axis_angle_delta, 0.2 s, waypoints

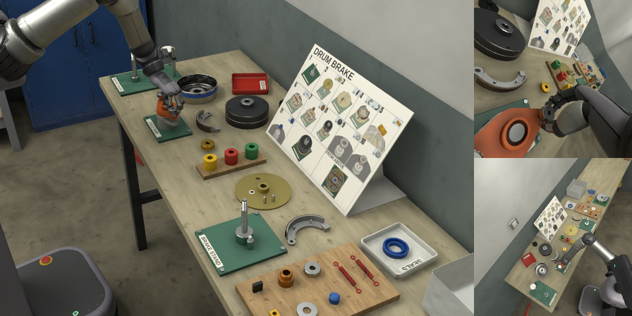R 472 -202 93, 0 0 -100, 26 -97 0, 20, tips 12 22 104, 21 55 105, 5 55 105, -8 34 50. Base. Camera -157 -1414 898, 47 66 -59, 82 -58 0

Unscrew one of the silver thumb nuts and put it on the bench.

position: 0.0 0.1 0.1; rotation: 0.00 0.00 1.00 39.0; gripper: 0.5; thumb: 0.1 1.8 -0.6; index: -0.1 -0.9 -0.3; middle: 0.0 -0.8 -0.3; ring: 0.0 0.1 -0.2
base: 0.0 0.0 0.0
